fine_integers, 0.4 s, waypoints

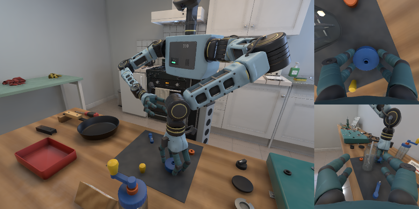R 373 116 137, 8 98 -16, 98 -5 17, 73, tips 19 -45 131, 19 45 131, -19 45 131, -19 -45 131. L 484 313 22, 0 0 -100, 17 99 0, 48, tips 19 31 131, 19 -33 132, -19 -33 131, -19 30 131. Base. Camera 787 578 410, -60 -71 -37, -76 65 1
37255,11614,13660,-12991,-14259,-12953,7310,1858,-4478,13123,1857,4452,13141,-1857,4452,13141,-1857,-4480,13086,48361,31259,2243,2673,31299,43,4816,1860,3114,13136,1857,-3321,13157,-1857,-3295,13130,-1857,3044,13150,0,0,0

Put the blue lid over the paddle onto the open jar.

38113,15615,9806,-13934,-10971,-13888,7342,1858,-4548,13043,1857,4553,13070,-1857,4553,13070,-1857,-4552,13071,47994,30797,10751,1032,31376,28,2214,1843,-276,11746,1857,1576,10769,-1857,1629,10714,-1857,-1628,10729,0,0,-1
